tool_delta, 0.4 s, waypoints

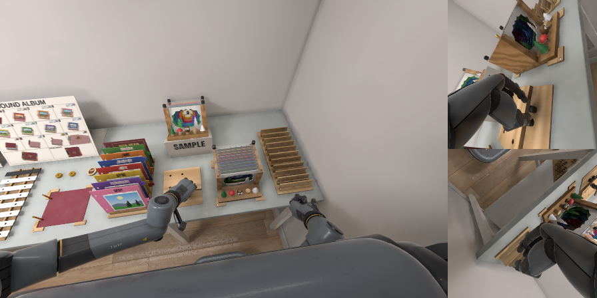R 322 670 226, 64 40 65, -71 63 31, 15, tips 16 31 123, 25 63 124, 6 62 124, -13 40 66. L -159 737 286, -20 94 27, -62 9 -78, 11, tips 17 -27 123, 25 -66 125, 6 -44 75, -13 -40 67. Base. Head -8 55. Camera 777, 0 82 57, 100 0 0

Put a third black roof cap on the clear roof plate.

R500500500500500500500t500500500i500500500m500500500r500500500 L504501515500500500501t500500500i500500500m500500500r500500500 B500500500
